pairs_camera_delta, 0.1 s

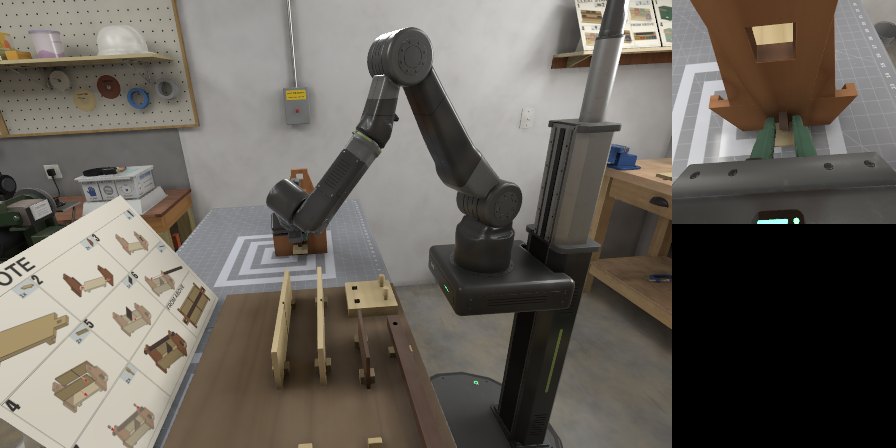R -102 35 952, 0 38 92, 100 -7 3, 21. Base. Camera 453, -5 -92 -38

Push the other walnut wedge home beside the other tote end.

position x=+0 y=+0 z=+0 rotation rx=+0.1 ry=+0.0 rz=+0.1 grip=+8 | base forward=+0 left=+0 turn_left=+0.0
